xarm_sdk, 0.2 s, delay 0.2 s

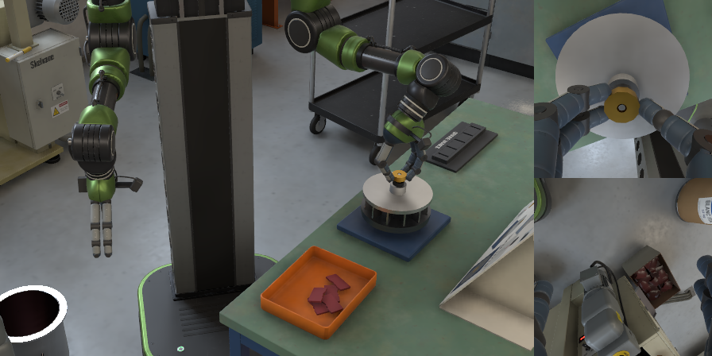R 397 -282 73, 27 -5 -96, 96 -9 27, 126, tips 0 -75 146, 12 74 147, -12 74 147. L 402 360 146, 1 0 -100, 18 -98 0, 23, tips 0 22 145, 12 -19 146, -12 -19 146. Base. Camera 1739 -213 1084, -82 17 -55, 21 98 0
right.set_servo_cartesian([397.3, -282.4, 73.3, 164.3, 1.3, 84.5])
right.set_gripper_position(850)
right.move_thumb(0.0, -74.9, 145.6)
right.move_index(11.5, 73.7, 146.7)
right.move_middle(-11.5, 73.7, 146.7)
left.set_servo_cartesian([402.5, 359.8, 146.4, -179.9, -0.3, 10.2])
left.set_gripper_position(157)
left.move_thumb(0.0, 21.6, 144.8)
left.move_index(11.5, -18.9, 146.5)
left.move_middle(-11.5, -18.6, 146.2)
base.move(0.0, 0.0, 0.0)

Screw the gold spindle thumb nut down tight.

right.set_servo_cartesian([397.7, -282.3, 73.2, 164.3, 1.3, 84.5])
right.move_index(11.5, 73.6, 146.8)
right.move_middle(-11.5, 73.6, 146.8)
left.set_servo_cartesian([402.7, 360.1, 146.4, -179.9, -0.2, 23.6])
left.set_gripper_position(190)
left.move_thumb(0.0, 24.9, 145.1)
left.move_index(11.5, -22.0, 146.8)
left.move_middle(-11.5, -21.6, 146.3)
base.move(0.1, -0.1, 0.0)
